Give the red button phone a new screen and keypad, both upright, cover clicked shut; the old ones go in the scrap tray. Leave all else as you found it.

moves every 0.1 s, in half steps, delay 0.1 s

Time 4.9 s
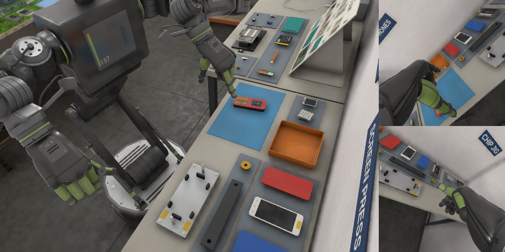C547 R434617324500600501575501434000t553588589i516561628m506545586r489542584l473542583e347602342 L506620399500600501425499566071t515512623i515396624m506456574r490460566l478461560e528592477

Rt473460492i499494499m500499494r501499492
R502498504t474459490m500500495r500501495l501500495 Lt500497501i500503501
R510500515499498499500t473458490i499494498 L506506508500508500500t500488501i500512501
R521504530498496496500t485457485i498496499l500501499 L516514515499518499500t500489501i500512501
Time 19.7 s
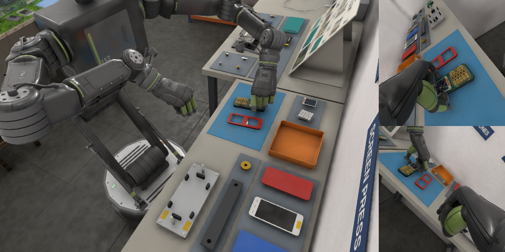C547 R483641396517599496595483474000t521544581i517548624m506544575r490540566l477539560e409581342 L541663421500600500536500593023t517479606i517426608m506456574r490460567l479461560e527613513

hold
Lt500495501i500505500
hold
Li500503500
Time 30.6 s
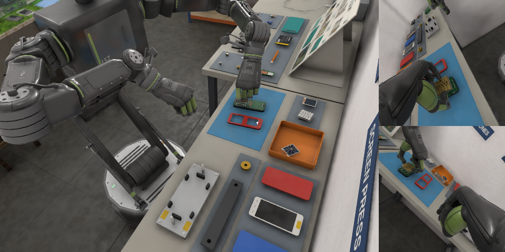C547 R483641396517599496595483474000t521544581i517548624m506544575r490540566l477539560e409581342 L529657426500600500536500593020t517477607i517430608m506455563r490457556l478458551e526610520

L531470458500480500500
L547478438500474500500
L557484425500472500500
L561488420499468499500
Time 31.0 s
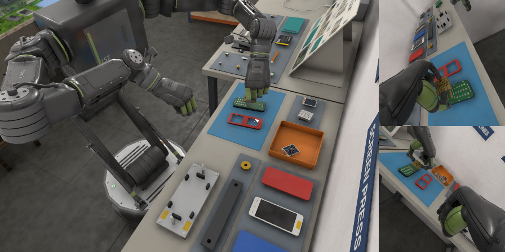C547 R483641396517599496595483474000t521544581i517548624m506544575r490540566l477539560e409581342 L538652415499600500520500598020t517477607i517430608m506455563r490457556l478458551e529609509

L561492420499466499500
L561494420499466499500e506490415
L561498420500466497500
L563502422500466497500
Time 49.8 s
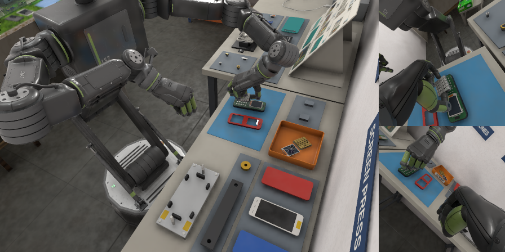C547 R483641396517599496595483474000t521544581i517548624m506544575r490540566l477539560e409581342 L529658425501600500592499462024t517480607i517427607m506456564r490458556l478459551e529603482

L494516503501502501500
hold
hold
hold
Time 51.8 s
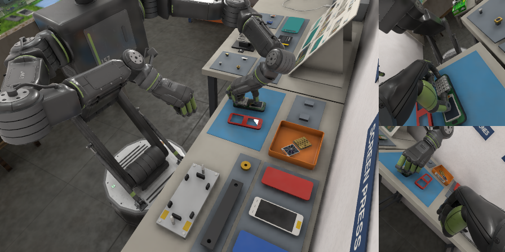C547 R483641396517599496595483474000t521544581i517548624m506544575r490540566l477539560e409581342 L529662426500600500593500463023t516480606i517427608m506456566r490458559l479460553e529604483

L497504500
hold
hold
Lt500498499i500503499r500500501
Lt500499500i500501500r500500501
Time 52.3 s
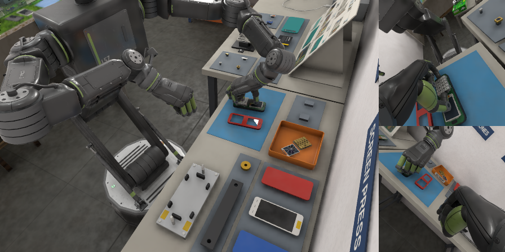C547 R483641396517599496595483474000t521544581i517548624m506544575r490540566l477539560e409581342 L529662426500600500593500463023t516480606i517427608m506456566r490459559l479460553e529604483

Lt500501500i500499500r500500499
L496500502t499503500i500497500r500500499
L496494502t500502500i500499500
L497480497t499503501i500497501
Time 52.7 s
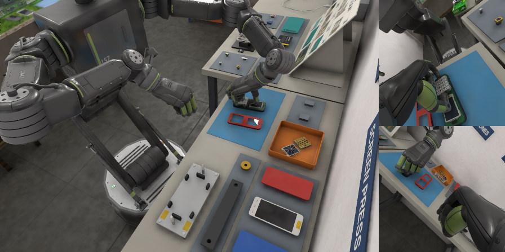C547 R483641396517599496595483474000t521544581i517548624m506544575r490540566l477539560e409581342 L529662426500600500593500463026t516482606i517425608m506456566r490459559l479460553e529604483

L497464492500494500500t499505503i498494503m500500502r500500502l500500502
L495468485500470500500t499505503m500501505r500502503l500500503
L497480480500446500500m500500506r500502503e503494520
L496488475500434500500i500499500m500500505r500502503l500500503e504498525
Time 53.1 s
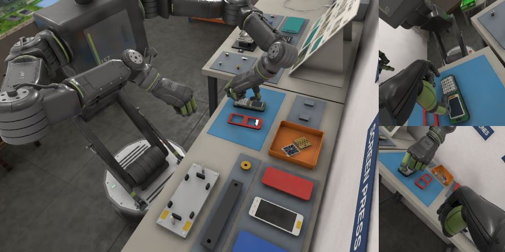C547 R483641396517599496595483474000t521544581i517548624m506544575r490540566l477539560e409581342 L529656423500600500599500483033t515487609i515419611m506457571r490460562l479460556e530602485

L498492470499434501500r500500502e504500525
L498496468497434500500m500500502r500500502
L498496468499434499500r500500502l500500501
L498496468500434500500r500500502
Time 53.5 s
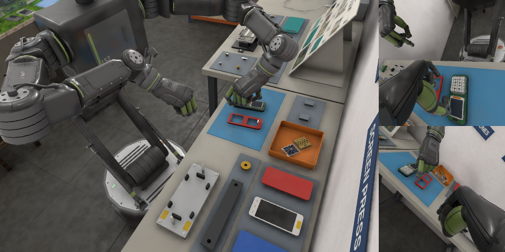C547 R483641396517599496595483474000t521544581i517548624m506544575r490540566l477539560e409581342 L529655416500600500594499533034t515487609i515419610m506456574r490461564l478460558e530603491

L498498468499434501500
L496498466497434500500r500499501l500501501e501496531
L496500466497434500500e502488524
L496502469499434501500l501501501e501492523
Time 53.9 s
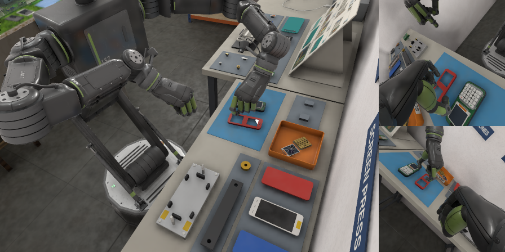C547 R483641396517599496595483474000t521544581i517548624m506544575r490540566l477539560e409581342 L528656408500600500567500574034t515487609i515419610m506456574r490460566l478461559e531602497

L496506472499438501500e501494517
L497512480499456499500
L497514489499478499500
L497510497500492500500
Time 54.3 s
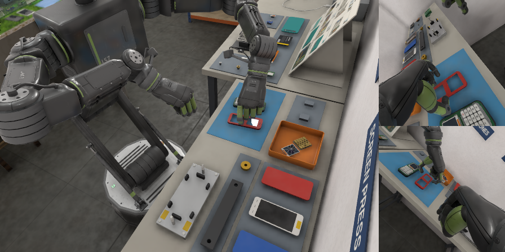C547 R483641396517599496595483474000t521544581i517548624m506544575r490540566l477539560e409581342 L528659404500600500539500592034t515487609i515419610m506456574r490460566l479461560e531601499

L497502500
hold
hold
L499508501
L501520501500498500500
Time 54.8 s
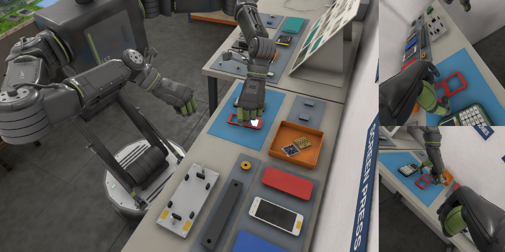C547 R483641396517599496595483474000t521544581i517548624m506544575r490540566l477539560e409581342 L528659404500600500538500592034t515487609i515419610m506456574r490460566l479461560e531602499

L501524501
L501520501
L499514501
L497508500
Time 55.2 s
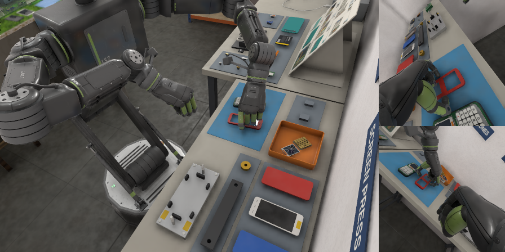C547 R483641396517599496595483474000t521544581i517548624m506544575r490540566l477539560e409581342 L529664404500600500537500593034t515487609i515419610m506456574r490460566l479461560e530604499

hold
hold
Lt501495498i501506498
Lt501494498
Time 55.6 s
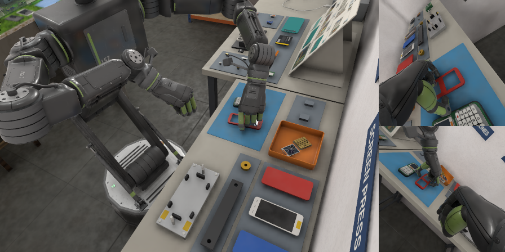C547 R483641396517599496595483474000t521544581i517548624m506544575r490540566l477539560e409581342 L529664404500600500537500593033t515486609i516420610m506456574r490460566l479461560e530604499

hold
L496502502t500499500i499498500
Lt500495500i500504499m500500499r500500499l500500499
Lt501489498i501510497m500500497r500500497l500500497
Lt502484497i503515495
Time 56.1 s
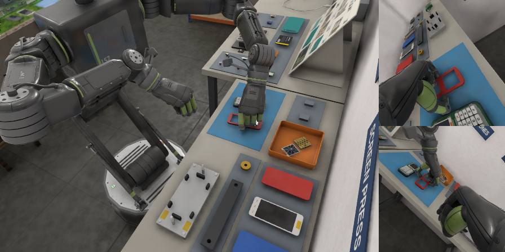C547 R483641396517599496595483474000t521544581i517548624m506544575r490540566l477539560e409581342 L529665404500600500537500593027t515482607i516424608m506456573r490460565l479461559e530604499

L496496502i502514496m500500497r500500497l501500497
L496492502t502483495i503516494m500500497r500500497l501499497
L497484500m500500497
L499478501m500500497r500500497l500500498
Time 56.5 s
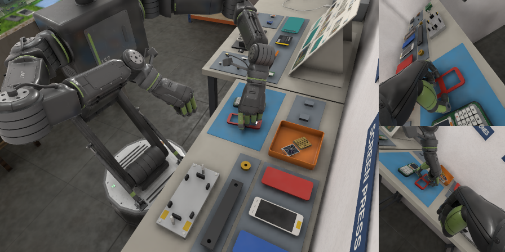C547 R483641396517599496595483474000t521544581i517548624m506544575r490540566l477539560e409581342 L529664404500600500537500593026t517481608i517424608m506456569r490460561l479460555e530604499

L499474501i502517494m500500497r500500497l500500498
L497474500
Lm500500497r500499498l500499498
L497494500
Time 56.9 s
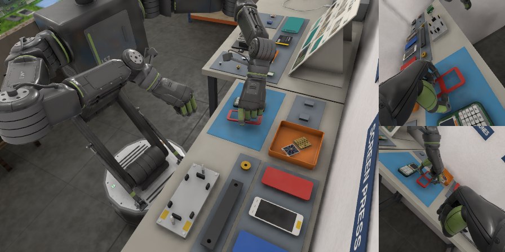C547 R483641396517599496595483474000t521544581i517548624m506544575r490540566l477539560e409581342 L529659404500600500537500593026t517482608i516424608m506456566r491460558l479460553e530602500

hold
Lt500483494m500499498r499499499l500499499
L499494501
L502480507
L505468518r500499499
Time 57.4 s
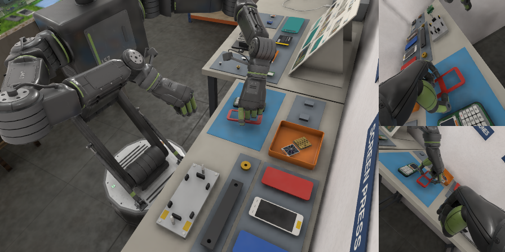C547 R483641396517599496595483474000t521544581i517548624m506544575r490540566l477539560e409581342 L529659404500600500537500593027t517481607i516424608m506455563r490459557l478459551e531602500

L514472546500502500500
L524484574503502503500e494488562
L528500581506502505500
L525514570507500510500
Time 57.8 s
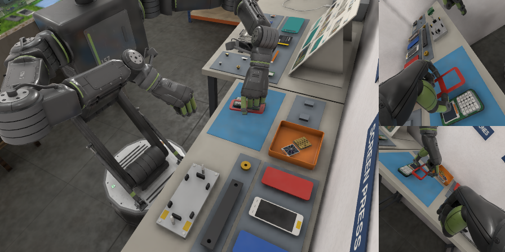C547 R483641396517599496595483474000t521544581i517548624m506544575r490540566l477539560e409581342 L533654416499600501538499592027t517481607i516424608m506455563r490458556l478459551e529599511

L516526542507500507500
L505526515
L499516501
L497504500500500500500
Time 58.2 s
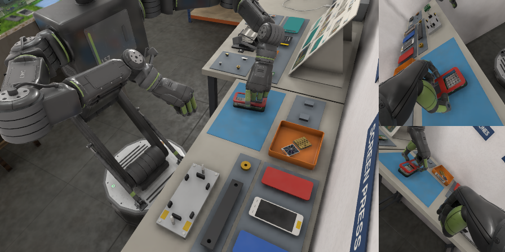C547 R483641396517599496595483474000t521544581i517548624m506544575r490540566l477539560e409581342 L536660424495600505538497592027t517481607i516424608m506455563r490458556l478459551e529602514

hold
hold
L497500500497500500500
L497504497497502500500
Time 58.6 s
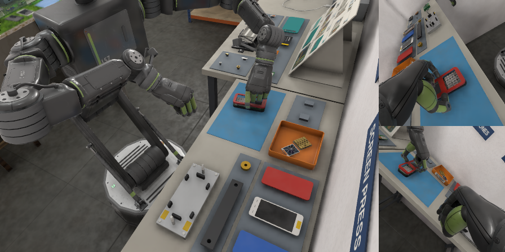C547 R483641396517599496595483474000t521544581i517548624m506544575r490540566l477539560e409581342 L536660424495600504538498592027t517481607i516424608m506455563r490458556l478459551e529602514

L496506499
L497506500
L497506500
hold
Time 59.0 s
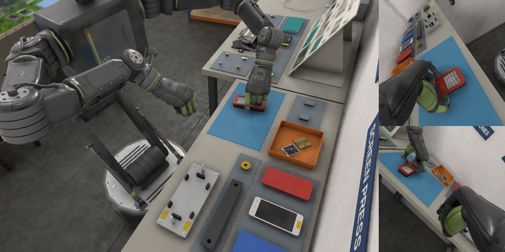C547 R483641396517599496595483474000t521544581i517548624m506544575r490540566l477539560e409581342 L536662424495600503539499592027t517481607i516424608m506455563r490458556l478459551e529603514

L497500500
Lt499484494r500499499
hold
hold
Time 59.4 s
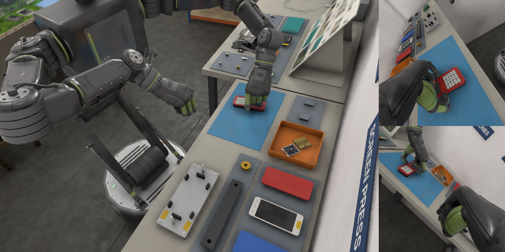C547 R483641396517599496595483474000t521544581i517548624m506544575r490540566l477539560e409581342 L536662424495600503539499592027t516481607i516424608m506455563r490458556l478459551e529603514

Lt500492497i502509497
Lt501500500i500501500r500501500
Lt500502501i500498500
Lt500505503i499496503
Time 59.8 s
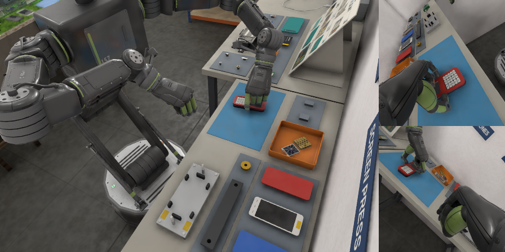C547 R483641396517599496595483474000t521544581i517548624m506544575r490540566l477539560e409581342 L536662424495600503539499592027t516482607i516423608m506455563r490458556l478459551e529603514

Lt499506504i499494505m500501503r500501502l500501501
Lt499505504i499495505m500501506r500501503l501503503
Li499498502r500501507l500502505
Li500501500m500500506
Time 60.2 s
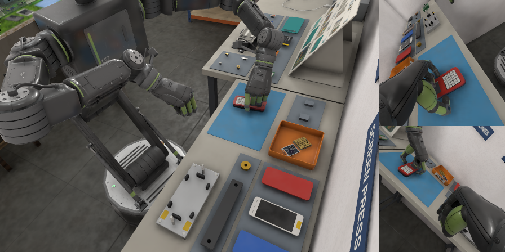C547 R483641396517599496595483474000t521544581i517548624m506544575r490540566l477539560e409581342 L536662424495600503539499592037t515488612i515417613m506456567r490459558l479461553e529603514

L497494500m500500506r500501504l500500502
L497486500r500500502l501500502
L496482499497498497500t500500499r500500502
L493484499494494492500r500500502
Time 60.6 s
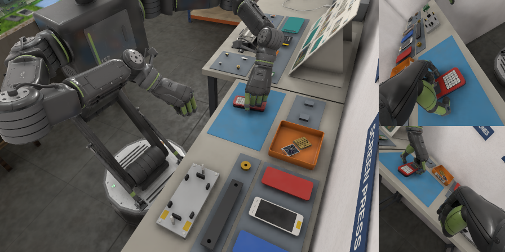C547 R483641396517599496595483474000t521544581i517548624m506544575r490540566l477539560e409581342 L536661424495600503539499592036t515489612i515418613m506456574r490460564l479461557e528602515

L494490500494494489500r500500502l500500502
hold
Ll500500502
hold
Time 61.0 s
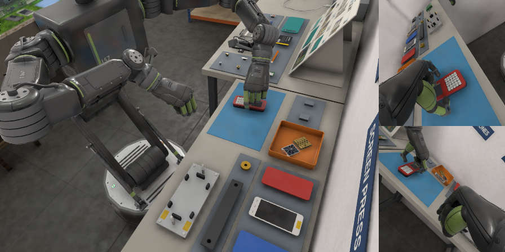C547 R483641396517599496595483474000t521544581i517548624m506544575r490540566l477539560e409581342 L535660424500600500536500593036t515488612i515418613m506456574r490460566l479461559e528602517

Lt502488495i502512495
hold
hold
Lt501492498i501506499
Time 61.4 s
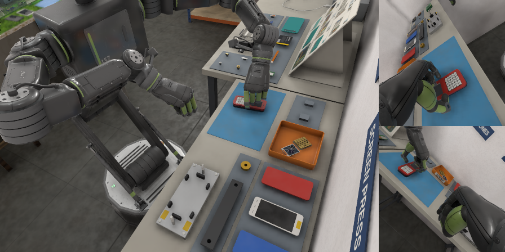C547 R483641396517599496595483474000t521544581i517548624m506544575r490540566l477539560e409581342 L536660423500600500536500593020t517478607i517429608m506456574r490460566l479461560e528602517

Lt500500499i500502499
Lt500499499i501506498m500500498r500500498l500500498
Lt500499500i500502500m500500501r499500500l501500500
Lm500500501r500500501l500500501
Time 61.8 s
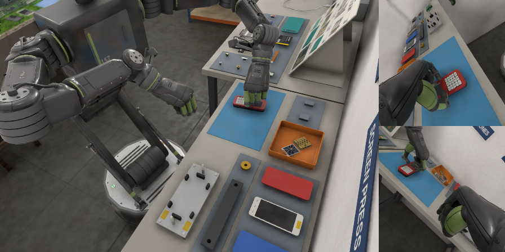C547 R483641396517599496595483474000t521544581i517548624m506544575r490540566l477539560e409581342 L536660424500600500536500593015t517475606i518434607m506456573r490460565l479461559e528602517

Lt500499500i500501500m500500501r500500501l500500501
Lt500493498i501508497m500500498r500500498l500500498
Lt500498499i500503499m500500499r500500499l500500499
Lt501492498i501506498m500500498r500500498l500500498
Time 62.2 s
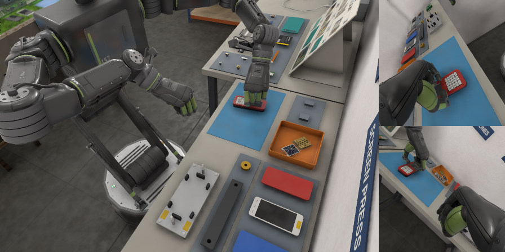C547 R483641396517599496595483474000t521544581i517548624m506544575r490540566l477539560e409581342 L536660424500600500536500593008t517471605i518438606m506456573r490460565l479461559e528602517

Lt500502501i499495502m500500502r500500502l500500501
hold
Li499495502
L497502500t500502501
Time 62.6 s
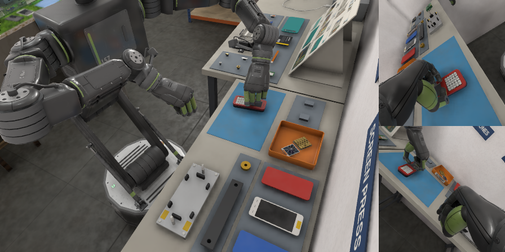C547 R483641396517599496595483474000t521544581i517548624m506544575r490540566l477539560e409581342 L536660424500600500536500593010t517471606i518435607m506457574r490460566l478461559e528602517

L497510500
L497516500
L497518500
L499524501
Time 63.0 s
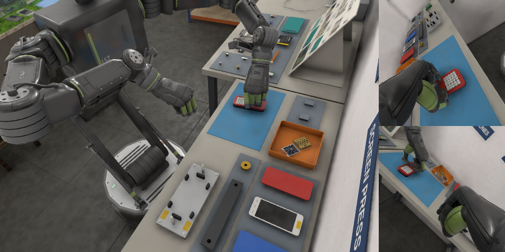C547 R483641396517599496595483474000t521544581i517548624m506544575r490540566l477539560e409581342 L535661423500600499536501593011t517472606i518435607m506456575r490460566l478461559e528603517

L499532501
L497538503e500506497
L499542504
L499542504t500496501i500503501m500500498r500500498l500500499
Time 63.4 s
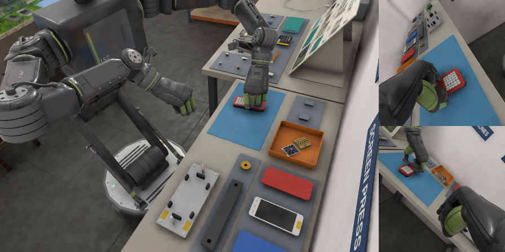C547 R482641397517598496595483474000t521544581i517548624m506544575r490540566l477539560e409581342 L536662423501600498536502593010t517471604i518435605m506456575r490460566l478461559e528602517

Lt501492499i501507499m500500497r500500497l501500497
L499534504t502487497i502512496m500500497
L499520507i502510498m500500497r500500497l501499497
L497504509t501494500i501507500l501499499
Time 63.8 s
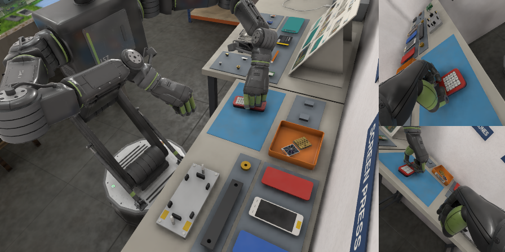C547 R482641396517598496595483474000t521544581i517548624m506544575r490540566l477539560e409581342 L536663422500600498536501593000t518463601i519442602m507456572r490460564l479461557e528603516

L495490506t500504503i499496503m500500501r500500501l500500501
L496482504t499513506i498489505l500501502
L496478502t499515506i498488505m500500502r500500502l500501503
L496484502m500500502r500500502
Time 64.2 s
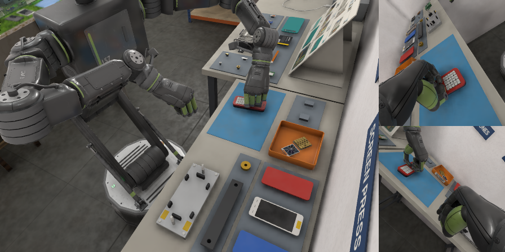C547 R483641396516599496595483474000t521544581i517548624m506544575r490540566l477539560e409581342 L536661424500600500536500593005t518467605i518438606m507456572r490460564l479461557e528602517

L497492500t499504500m500500502
Ll500500501
Lt500500499
hold
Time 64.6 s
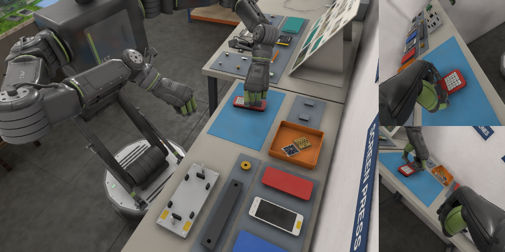C547 R483641396517599496595483474000t521544581i517548624m506544575r490540566l477539560e409581342 L536660424500600500536500593014t517474607i517432608m507457574r490460566l479461559e528601517

L497488500t499511501i498489501
L496474502t498516510i497480514
L496456513t499522516i498469517
L493444531t500529514i500476512
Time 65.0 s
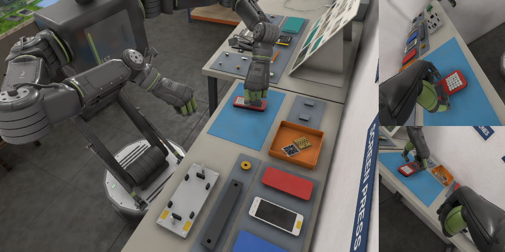C547 R483641396517599496595483474000t521544581i517548624m506544575r490540566l477539560e409581342 L535656424500600500536500593034t516486613i515417618m507456574r490460566l479461559e528600519

L490438548t500523507i501487502
L489440564i500494499
L489444567t499504499i500496499
L489450561
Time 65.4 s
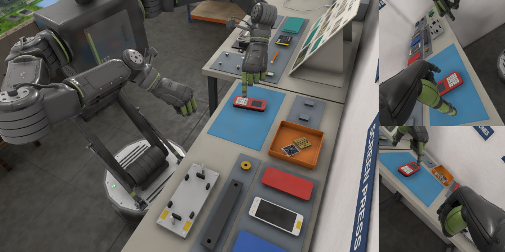C547 R483641396517599496595483474000t521544581i517548624m506544575r490540566l477539560e409581342 L534644436500600500536500593070t516511623i515395624m507456574r490460566l479461559e523596531

L490462548
L493474531
L495484517
hold
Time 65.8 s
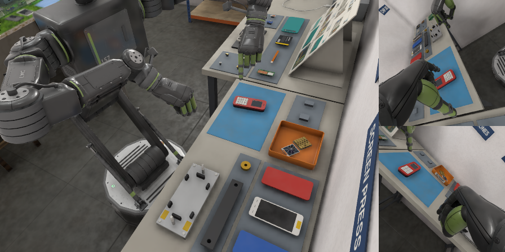C547 R483641396517599496595483474000t521544581i517548624m506544575r490540566l477539560e409581342 L533636445500600500536500593071t515512623i515395624m507456574r490460566l479461559e520594537

hold
hold
hold
hold
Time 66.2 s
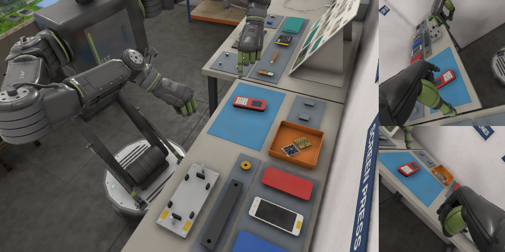C547 R483641396517599496595483474000t521544581i517548624m506544575r490540566l477539560e409581342 L533636445500600500536500593071t515512623i515395624m507456574r490460566l479461559e520594537

hold
hold
hold
hold
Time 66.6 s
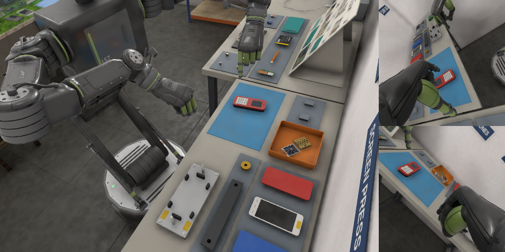C547 R483641396517599496595483474000t521544581i517548624m506544575r490540566l477539560e409581342 L533636445500600500536500593071t515512623i515395624m507456574r490460566l479461559e520594537

done
